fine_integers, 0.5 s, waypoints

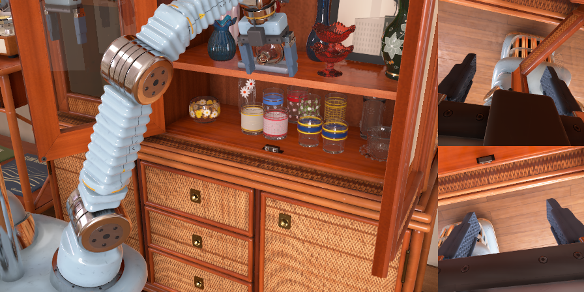R 419 -429 894, 29 -8 -95, -1 -100 8, 94. L 425 202 904, 0 0 -100, 0 -100 0, 94. Camera -570 -865 1190, 79 46 -41, 50 -87 -2
41916,-42911,89413,30286,-16,4515,9400,42497,20194,90447,-31403,0,4,9400

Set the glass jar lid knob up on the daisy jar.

52547,-33193,91526,30530,-156,7350,9400,42477,20240,90453,-31412,-2,2,9400
